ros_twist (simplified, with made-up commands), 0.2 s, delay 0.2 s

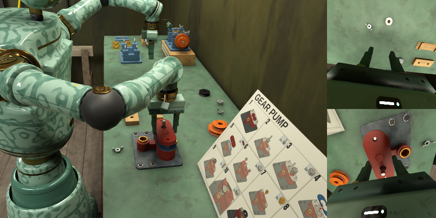R 506 -168 79, 0 0 -100, -99 -12 0, 58. L 467 332 162, -1 0 -100, 4 -100 0, 46. Base. Camera 438 -941 607, 7 86 -50, 100 -5 4

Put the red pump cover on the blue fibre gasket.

right_twist: {linear: {x: -0.002, y: -0.004, z: -0.016}, angular: {x: 0.00, y: 0.00, z: 0.00}}
right_gripper: {position: 0.048}
left_twist: {linear: {x: 0.000, y: 0.000, z: 0.000}, angular: {x: 0.00, y: 0.00, z: 0.00}}
left_gripper: {position: 0.046}
cmd_vel: {linear: {x: 0.000, y: 0.000}, angular: {z: 0.00}}
